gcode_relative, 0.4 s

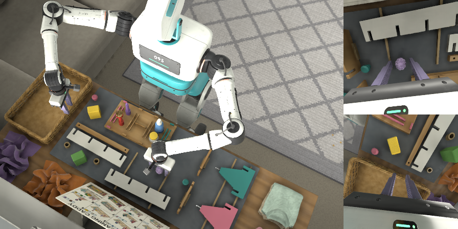R 460 -319 128, 0 0 -100, 96 29 0, 34. L 486 197 40, 0 0 -100, 3 -100 0, 62. Base. Camera 904 443 1583, -40 -20 -89, -49 87 3

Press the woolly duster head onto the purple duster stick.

T2 G91 G1 X0.0 Y0.0 Z0.0 A0.0 B0.0 C0.0 S23.5
